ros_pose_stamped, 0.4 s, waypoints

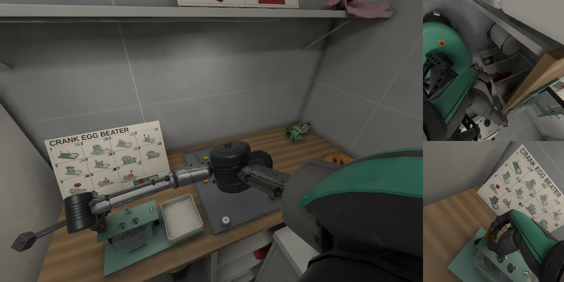R 487 86 983, 0 0 -100, 100 6 0, 20, tips 11 29 124, 23 63 125, 6 65 126, -10 40 63, -21 39 57. L 275 231 834, 37 -91 18, -12 15 98, 96, tips 15 12 123, 21 -106 124, 4 -106 125, -13 -107 122, -28 -104 102. Base. Head -34 36. Camera 74 -48 1501, 67 -45 -59, -56 -83 0
right_pose: {position: {x: 0.4868, y: 0.0861, z: 0.9832}, orientation: {x: -0.685, y: -0.728, z: 0.000, w: 0.002}}
right_gripper: {position: 0.0200}
right_thumb: {thumb_x: 0.0110, thumb_y: 0.0290, thumb_z: 0.1238}
right_index: {index_x: 0.0234, index_y: 0.0627, index_z: 0.1249}
right_middle: {middle_x: 0.0060, middle_y: 0.0654, middle_z: 0.1256}
right_ring: {ring_x: -0.0100, ring_y: 0.0404, ring_z: 0.0629}
right_little: {little_x: -0.0208, little_y: 0.0391, little_z: 0.0567}
left_pose: {position: {x: 0.2750, y: 0.2310, z: 0.8341}, orientation: {x: 0.630, y: 0.106, z: 0.167, w: 0.751}}
left_gripper: {position: 0.0960}
left_thumb: {thumb_x: 0.0151, thumb_y: 0.0120, thumb_z: 0.1231}
left_index: {index_x: 0.0211, index_y: -0.1057, index_z: 0.1242}
left_middle: {middle_x: 0.0040, middle_y: -0.1062, middle_z: 0.1253}
left_ring: {ring_x: -0.0125, ring_y: -0.1069, ring_z: 0.1215}
left_little: {little_x: -0.0281, little_y: -0.1044, little_z: 0.1022}
base: {forward: 0.0000, left: 0.0000, turn_left: 0.000}
head: {pan: -0.592, tilt: 0.630}

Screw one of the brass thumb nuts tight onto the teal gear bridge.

right_pose: {position: {x: 0.4874, y: 0.0854, z: 0.9836}, orientation: {x: -0.818, y: -0.576, z: 0.002, w: 0.000}}
right_gripper: {position: 0.0055}
right_thumb: {thumb_x: 0.0202, thumb_y: 0.0569, thumb_z: 0.1138}
right_index: {index_x: 0.0215, index_y: 0.0515, index_z: 0.1209}
right_middle: {middle_x: 0.0057, middle_y: 0.0509, middle_z: 0.1200}
right_ring: {ring_x: -0.0100, ring_y: 0.0404, ring_z: 0.0594}
right_little: {little_x: -0.0208, little_y: 0.0394, little_z: 0.0534}
left_pose: {position: {x: 0.2752, y: 0.2308, z: 0.8344}, orientation: {x: 0.630, y: 0.106, z: 0.167, w: 0.751}}
base: {forward: 0.0003, left: 0.0003, turn_left: 0.000}
